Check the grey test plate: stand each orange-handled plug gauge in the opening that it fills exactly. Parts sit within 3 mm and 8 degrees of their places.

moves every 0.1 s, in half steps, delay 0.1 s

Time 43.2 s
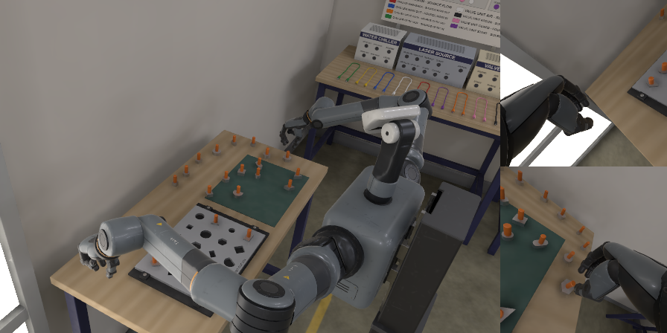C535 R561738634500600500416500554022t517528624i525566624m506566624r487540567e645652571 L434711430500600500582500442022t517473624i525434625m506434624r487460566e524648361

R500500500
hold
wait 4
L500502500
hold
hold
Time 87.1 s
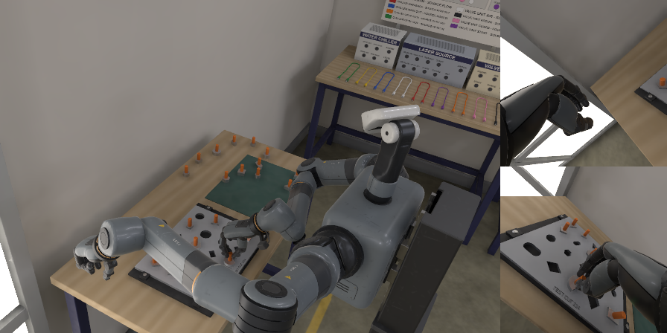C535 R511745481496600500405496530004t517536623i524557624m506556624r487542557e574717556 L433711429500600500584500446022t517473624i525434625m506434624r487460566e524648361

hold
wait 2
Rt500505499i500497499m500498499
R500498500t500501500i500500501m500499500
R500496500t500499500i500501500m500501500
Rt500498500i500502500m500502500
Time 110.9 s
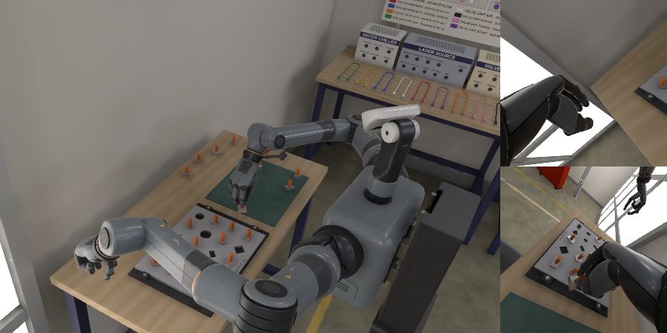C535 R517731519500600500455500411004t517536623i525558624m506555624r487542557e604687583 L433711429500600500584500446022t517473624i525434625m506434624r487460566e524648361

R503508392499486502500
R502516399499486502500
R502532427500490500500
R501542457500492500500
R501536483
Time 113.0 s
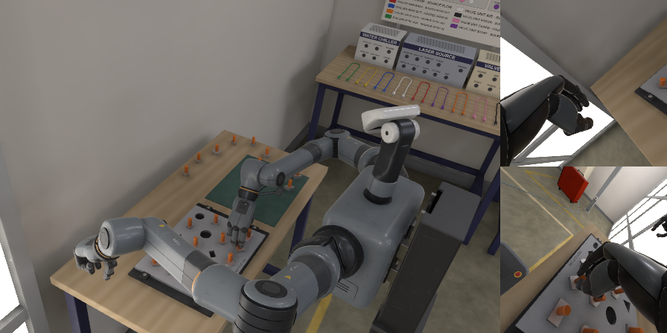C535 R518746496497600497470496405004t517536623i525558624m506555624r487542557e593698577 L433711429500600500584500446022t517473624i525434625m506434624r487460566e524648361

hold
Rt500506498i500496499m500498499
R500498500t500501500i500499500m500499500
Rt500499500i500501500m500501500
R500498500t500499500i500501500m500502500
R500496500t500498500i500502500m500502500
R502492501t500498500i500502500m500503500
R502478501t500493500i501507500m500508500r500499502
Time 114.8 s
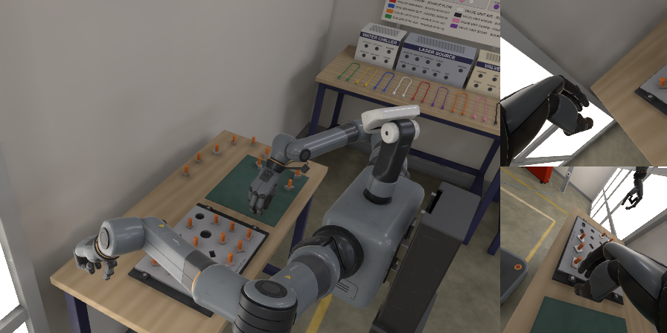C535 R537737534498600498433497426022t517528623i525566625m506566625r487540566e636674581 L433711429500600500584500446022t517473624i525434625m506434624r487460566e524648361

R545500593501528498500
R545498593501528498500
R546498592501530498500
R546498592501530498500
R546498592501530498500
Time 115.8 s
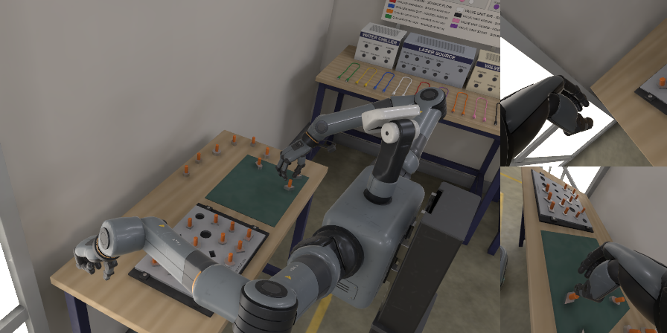C535 R559738580499600500405499468022t517528623i525566625m506566625r487540566e654646564 L434711429500600500584500446022t517473624i525434625m506434624r487460566e524648361

R505510509500504500500
hold
R498504499
hold
R500500500
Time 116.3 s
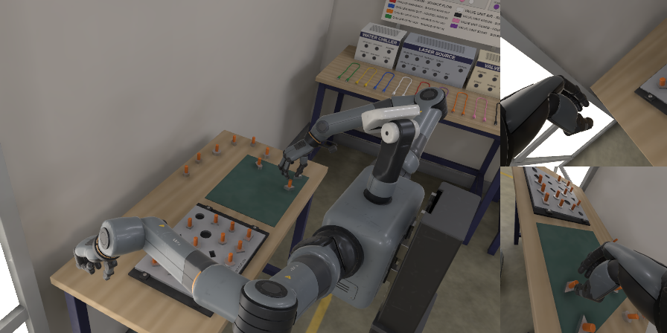C535 R560740582499600500404499471022t517528623i525566625m506566625r487540566e654647565 L433711429500600500584500446022t517473624i525434625m506434624r487460566e524648361

hold
hold
R502512501
R502524501t500502500i500499500m500498500
R502530501t500504499i500498499m500498499
R502528501t500502500i500497500m500498500
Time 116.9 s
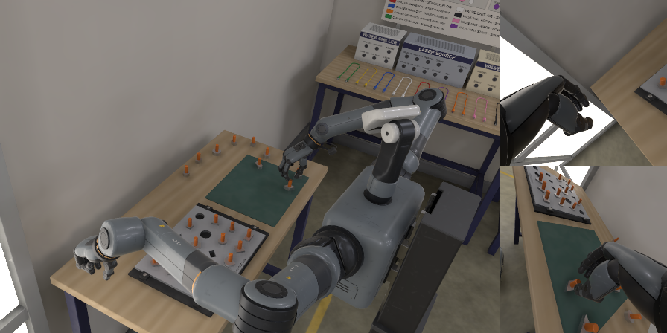C535 R560743582499600500404499471020t517529623i525565625m506565625r487540566e654648566 L433711429500600500584500446022t517473624i525434625m506434624r487460566e524648361

R500518500t500504500i500495500m500495500
R500508500501500498500
R500504500t500503500i500495500m500495500
Rt500503500i500495500m500495500
Rt500503500i500495500m500495500
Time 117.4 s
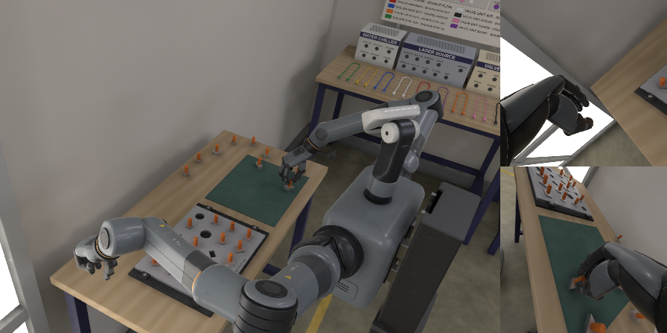C535 R561747583500600500404500471009t517533623i525559625m506559624r487540566e653650568 L433711429500600500584500446022t517473624i525434625m506434624r487460566e524648361

Rt500503500m500495500
Rt500501499i500498499m500499499
Rt501506498i500497498m500499498r500500499
Rt501510497i500495498m500497498r500500497
hold
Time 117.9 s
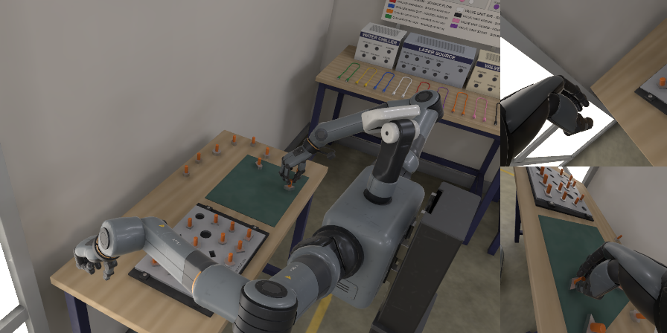C535 R561747583500600500404500471006t517534623i524557624m506556624r487540566e653650567 L433711429500600500584500446022t517473624i525434625m506434624r487460566e524648361

R500496500r500500497
R501478498500498500500i500494498m500496498r500500497
R498456496500496500500r500500497
R489434478500488500500r500500497
R478424457500480500500
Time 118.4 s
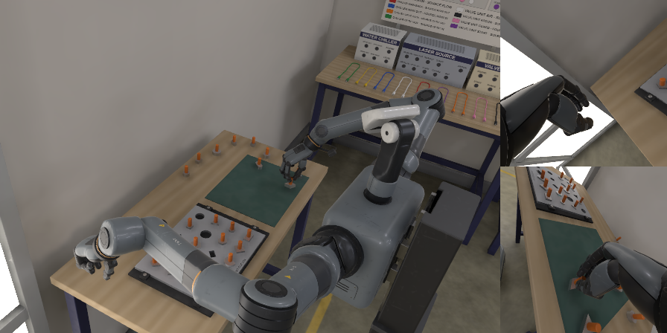C535 R560741582500600500405500469004t517535623i524556625m506556624r487540561e654646565 L433711429500600500584500446022t517473624i525434625m506434624r487460566e524648361

R467446432500476500500r500501497
R457474413498474499500
R452492407498474499500
R450498406497474500500r500501499
R452502404499474502500
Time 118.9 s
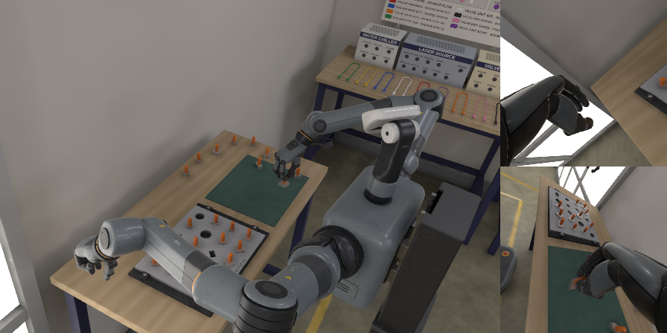C535 R550731561501600500415501447004t517535623i524556625m506556624r487541557e651653570 L433711429500600500584500446022t517473624i525434625m506434624r487460566e524648361

R452502404499474502500
R452500404500474500500e439576546
R452500404500476500500
R450500403499476502500
R451500401499474502500
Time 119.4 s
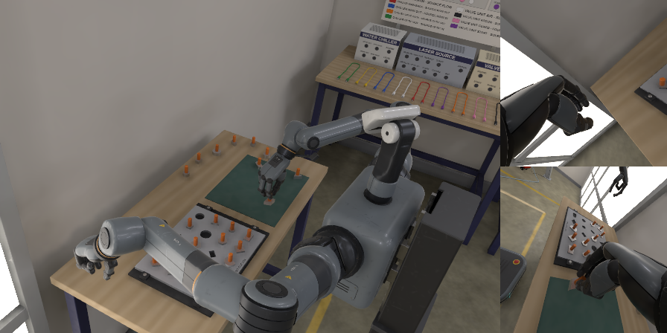C535 R536731531501600500432500426004t517535623i524556625m506556624r487542557e633674582 L433711429500600500584500446022t517473624i525434625m506434624r487460566e524648361

R452500404499474502500
R452500404499474502500
R453500402500474500500
R453500402500474500500e385530483
R453498402499474502500
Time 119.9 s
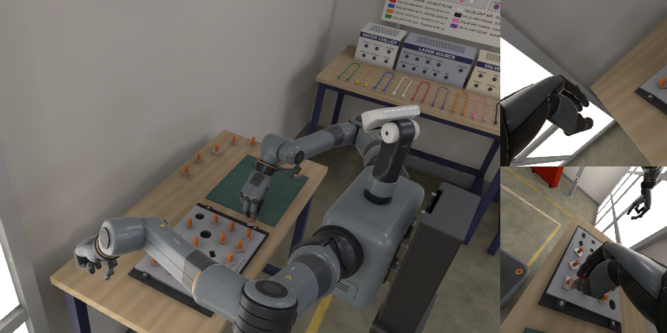C535 R524731507501600500451500413004t517535623i524556625m506556624r487542557e602689582 L433711429500600500584500446022t517473624i525434625m506434624r487460566e524648361

R452498404499476502500
R452498404499476502500
R455500404499474502500
R455506404499474502500
R455514409499474502500
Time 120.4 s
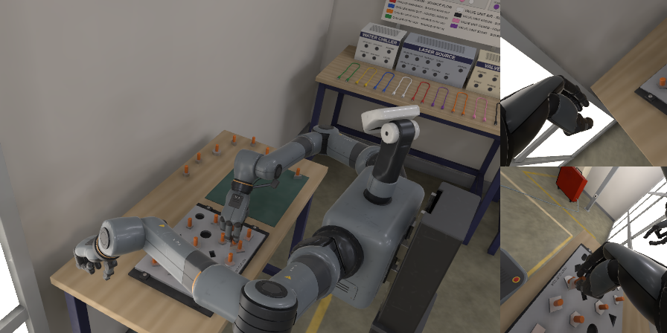C535 R510731478501600500476500403004t517535623i524556625m506556624r487542557e573693568 L433711429500600500584500446022t517473624i525434625m506434624r487460566e524648361

R467530432499478502500
R480544461499484502500
R490538484
R497524497
R502512501499500502500
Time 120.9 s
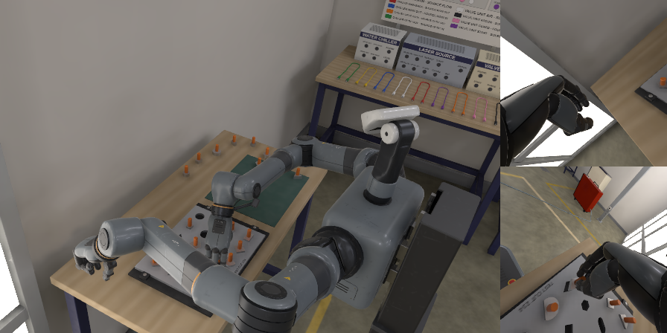C535 R504740467500600500488500401004t517535623i524556625m506556624r487542557e564697558 L433711429500600500584500446022t517473624i525434625m506434624r487460566e524648361

R502508501
hold
hold
hold
R502500501
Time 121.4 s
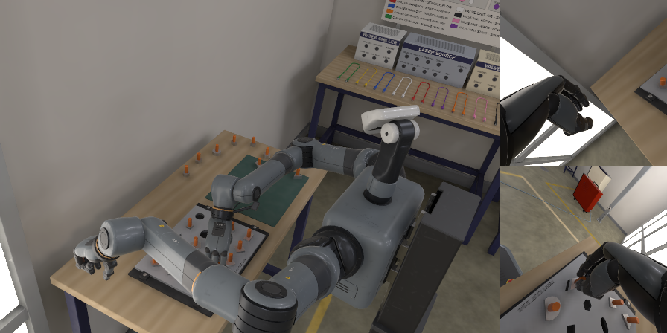C535 R505741468500600500488500401004t517535623i524556625m506556624r487542557e564698558 L433711429500600500584500446022t517473624i525434625m506434624r487460566e524648361

R502504501499500502500
R504508501
R503510500497500500500
R500510500
R500512500
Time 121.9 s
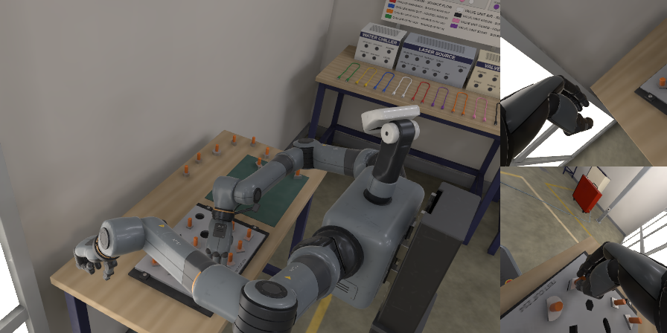C535 R505744468499600498488498401004t517535623i524556625m506556624r487542557e565699559 L433711429500600500584500446022t517473624i525434625m506434624r487460566e524648361

R502512501
R502510501
hold
R500502500
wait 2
Rt501507498i500496499m500498499r500501500
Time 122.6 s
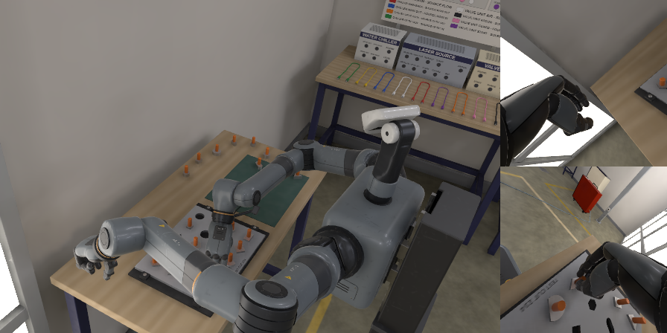C535 R505745468499600498488498401007t517534623i524558625m506557624r487542557e566700559 L433711429500600500584500446022t517473624i525434625m506434624r487460566e524648361

R500500500t500502500i500499500m500499500r500501500
Rt500499500i500501500m500501500r500499500
R500498500t500499500i500501500m500501500r500499500
Rt500498500i500502500m500502500
R500492500t500498500i500502500m500503500
R500474500t500494500i501507500m500507500r500500502e496480505
R498458509500502500500i501507500m500507500r500499505e498474509
R485464544500514500500r500498506
R472480583500524500500r500499506
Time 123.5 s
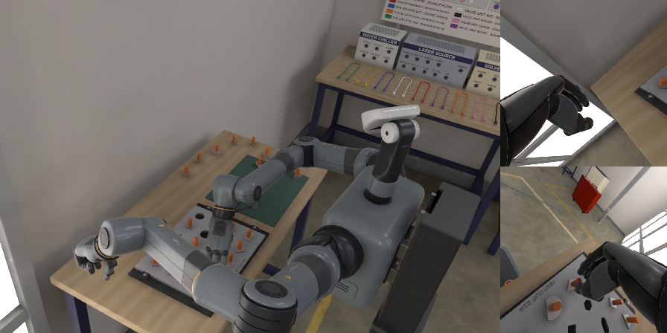C535 R503738472499600498484498401021t517528623i525565625m506565624r487541561e567696561 L433711429500600500584500446022t517473624i525434625m506434624r487460566e524648361

R466490602500530500500i500501500m500501500r500500505
R465496606501530498500
R464500605501530498500
R462500603500530500500
R464500605500530500500
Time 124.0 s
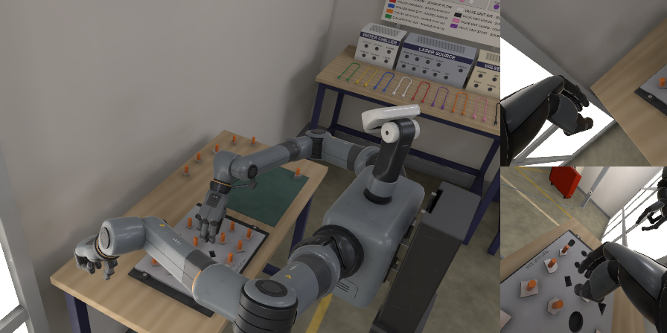C535 R494737497499600499460498409022t517528623i525566625m506566624r487541566e578695571 L433711429500600500584500446022t517473624i525434625m506434624r487460566e524648361

R464500605500530500500e529486521
R464500605500532500500
R464498605503532500500
R465500603503530500500
R464498602500530500500
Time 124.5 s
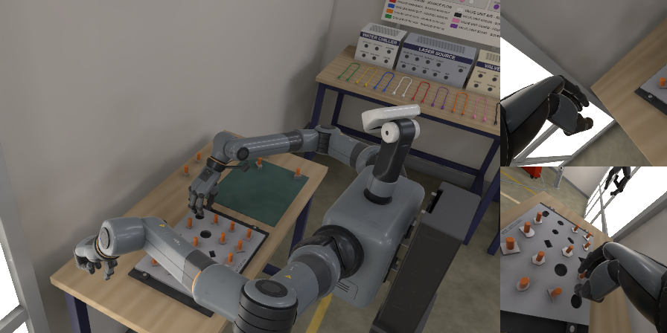C535 R484737526500600499435499424022t517528623i525566625m506566624r487541566e583692575 L433711429500600500584500446022t517473624i525434625m506434624r487460566e524648361

R464500605500530500500
R464500605502530501500
R465498603502530501500
R465498603502530501500
R464500602502530501500e478486492
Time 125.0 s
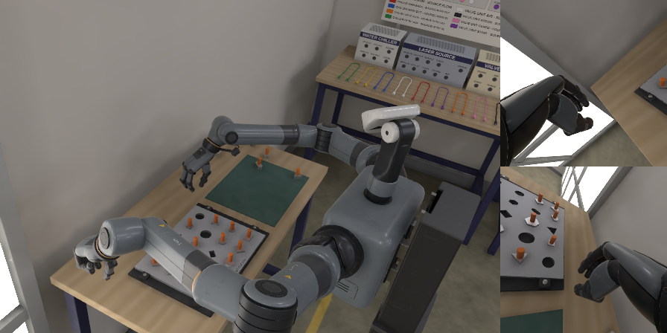C535 R474737555500600499416499446022t517528623i525566625m506566624r487541566e582691574 L433711429500600500584500446022t517473624i525434625m506434624r487460566e524648361

R464500602503530500500
R464500602503530500500
R465502600500530500500
R471506587502528501500
R476512568502522501500
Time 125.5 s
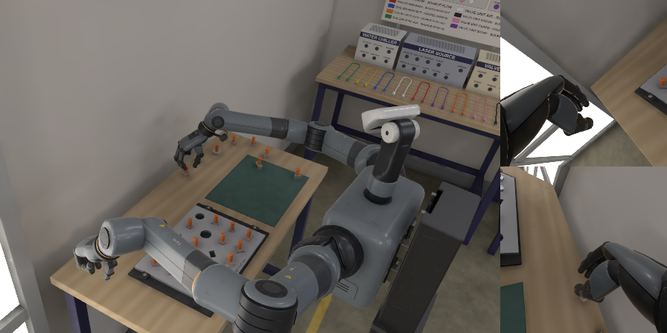C535 R464737583500600499404500472022t517528623i525566625m506566624r487541566e571688568 L433711429500600500584500446022t517473624i525434625m506434624r487460566e524648361

R485512537502512501500
R494510511
R498506499
hold
hold
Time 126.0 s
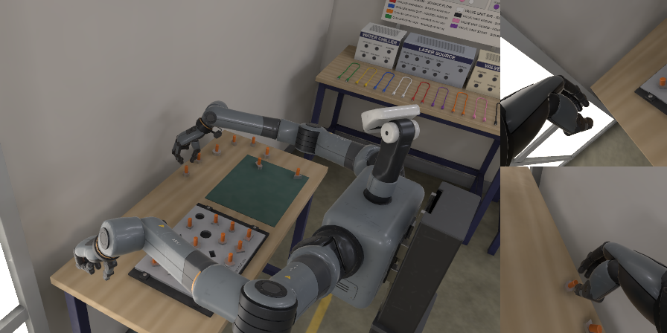C535 R461740589499600499402499479022t517528623i525566625m506566624r487541566e567687565 L433711429500600500584500446022t517473624i525434625m506434624r487460566e524648361

hold
R500514500501500498500
R500528500t500502500i500498500m500498500
R498532499t501504500m500499500
R498530499t500502500i500497500m500499500
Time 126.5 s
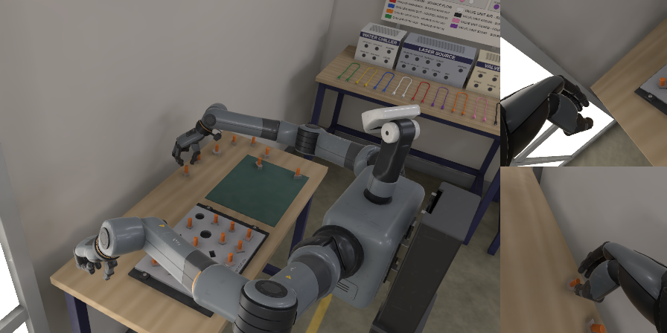C535 R461744590500600500402500480020t517528623i525565625m506565624r487541566e566689563 L433711429500600500584500446022t517473624i525434625m506434624r487460566e524648361

R500522500t500504500i499494500m500496500
R503512500t500504500
R501504498i499494499m500496500
Rt500504500i499494499m500496500
Rt500504500i500498500m500496500
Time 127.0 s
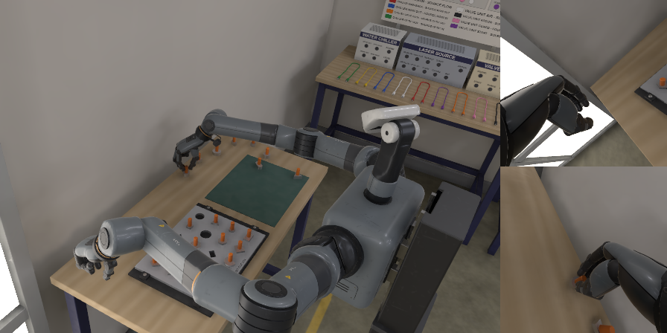C535 R461748589500600500402500480009t517534623i525558625m506560624r487541566e566691562 L433711429500600500584500446022t517473624i525434625m506434624r487460566e524648361

Rt500499500i500501500m500495500
Ri500501500m500495500
Rt500503499i500497499m500500499
Rt501509498i500495499m500500499r500500499
Rt500508498i500497499m500501499r500500497
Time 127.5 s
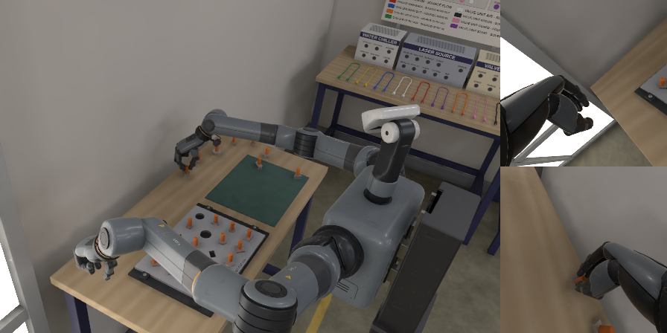C535 R461748589500600500402500480006t517534623i524557625m506557624r487541566e566691562 L433711429500600500584500446022t517473624i525434625m506434624r487460566e524648361

R500496500t501508498i500497499m500499499
R500476500i500495499m500497499r500500497
R501452496r500500497
R505430478e528472533
R508422455t501507498i500495498r500500497
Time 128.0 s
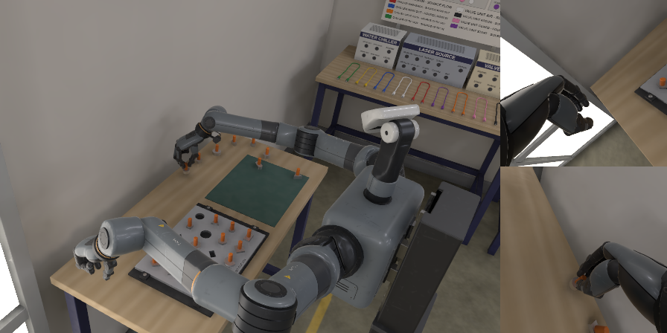C535 R461741588500600500402500480005t517536623i524557625m506557624r487541562e569687566 L433711429500600500584500446022t517473624i525434625m506434624r487460566e524648361

R514442426t501509498i500494498
R516470405t501510497m500497498r500501497
R517490393500500500500t502510497
R517498390i499493497r500501498
R517500390r500501498
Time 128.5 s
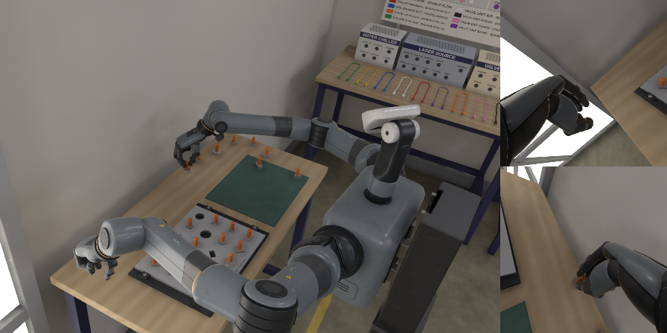C535 R466731562500600501402500480004t517536623i524557625m506557624r487542558e579686574 L433711429500600500584500446022t517473624i525434625m506434624r487460566e524648361

R517500390
R517500390
R517500390e495502496
R517500390
R517498390
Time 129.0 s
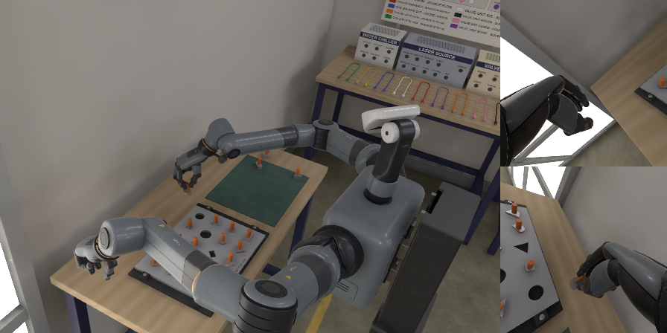C535 R471731535500600500402500480004t517536623i524557625m506557624r486542556e578688573 L433711429500600500584500446022t517473624i525434625m506434624r487460566e524648361

R519500391
R519500391
R517500390
R517500390
R519500391
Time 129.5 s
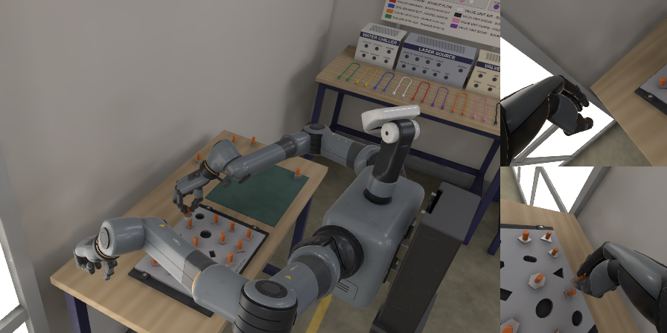C535 R476731505500600500402500479004t517536623i524557625m506557624r486542556e570691566 L433711429500600500584500446022t517473624i525434625m506434624r487460566e524648361

R519498391500500503500e459502462
R518498389
R519500391
R519506391
R516516397
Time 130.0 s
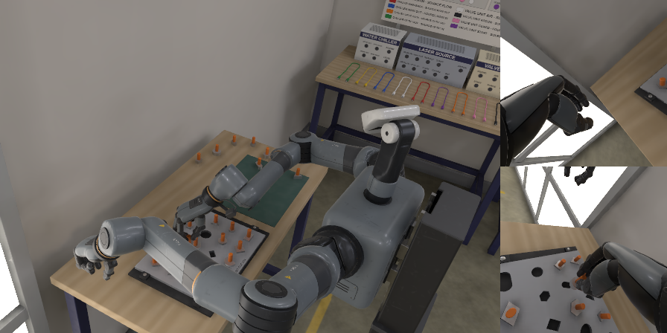C535 R482731472500600500402500479004t517536623i524557625m506557624r486542556e558693552 L433711429500600500584500446022t517473624i525434625m506434624r487460566e524648361

R513532423
R509544454
R505538478
R501524496
R502514501
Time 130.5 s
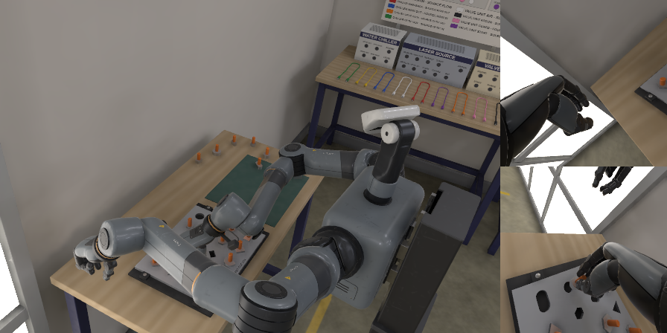C535 R484740460500600500402500479004t517536623i524557625m506557624r486542556e554698544 L433711429500600500584500446022t517473624i525434625m506434624r487460566e524648361

R502508501
hold
hold
hold
R500502500499500502500
R502506501496500502500
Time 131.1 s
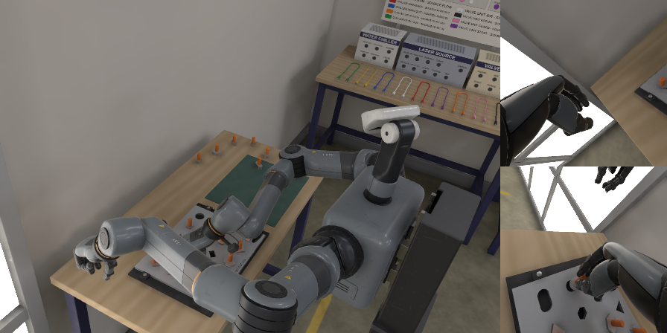C535 R484741460499600500402499479004t517536623i524557625m506557624r486542556e555698545 L433711429500600500584500446022t517473624i525434625m506434624r487460566e524648361

R506510502495500503500
R506510502495500503500e510506510
R504510501496500502500e505502507
R502512501
R500512500m500498499
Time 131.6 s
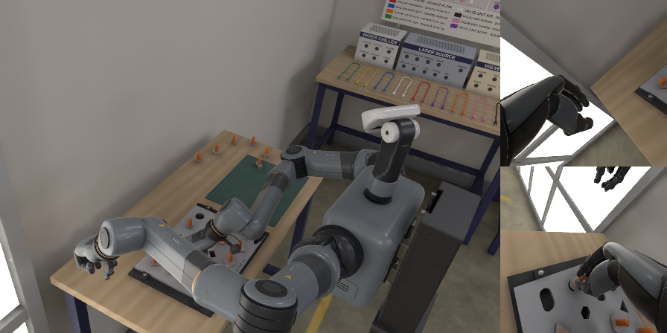C535 R485744460497600496402497479004t517536623i524557625m506557624r486542556e557700547 L434711429500600500584500446022t517473624i525434625m506434624r487460566e524648361

R500510500
R500510500
hold
hold
hold
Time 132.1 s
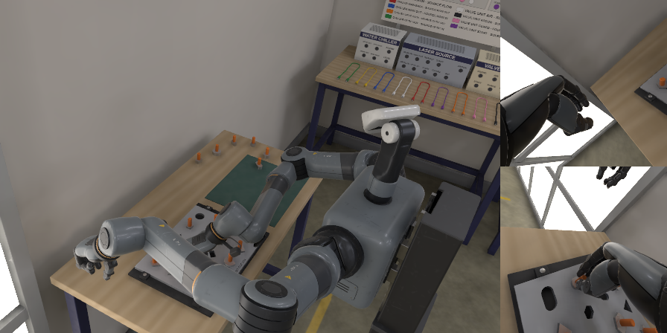C535 R485746460497600496402496479004t517536623i524557625m506557624r486542556e557701546 L434711429500600500584500446022t517473624i525434625m506434624r487460566e524648361

Rt501506498i500495498m500498500
R500500500t500502500i500499500m500499500
R500498500t500499500i500501500m500501500
Rt500499500i500501500m500502500
R500498500t500498500i500502500m500503500
R502492501t500498500i500503500m500503500
R500474503t500494500i501507500m500506500r500499502
R498458509r500499505
